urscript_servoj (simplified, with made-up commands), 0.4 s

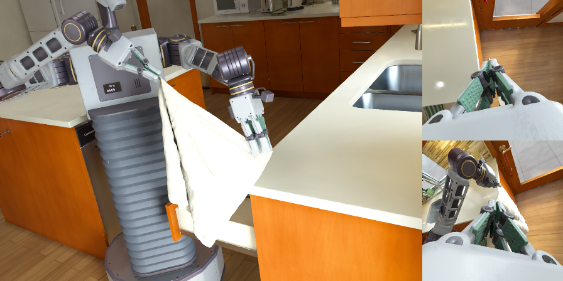R joints 100 20 -74 76 -78 60 47, 674 118 1283, 30 72 -63, 30 -70 -65, 2. L joints 79 26 -49 49 45 -94 68, 819 353 1072, 29 13 -95, 81 -56 17, 2. Torso joints 345. Camera 1808 94 1546, -91 12 -39, 19 97 -14
right: servoj([1.7392, 0.3520, -1.2829, 1.3333, -1.3564, 1.0550, 0.8215])
right: rq_move(251)
left: servoj([1.3867, 0.4451, -0.8489, 0.8485, 0.7941, -1.6453, 1.1842])
left: rq_move(251)
set_torso([0.345])

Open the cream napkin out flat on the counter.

right: servoj([1.6847, 0.3145, -1.2662, 1.2774, -1.3778, 1.0074, 0.4882])
right: rq_move(255)
left: servoj([1.4339, 0.4816, -0.9376, 0.8624, 0.6394, -1.5051, 1.0609])
left: rq_move(255)
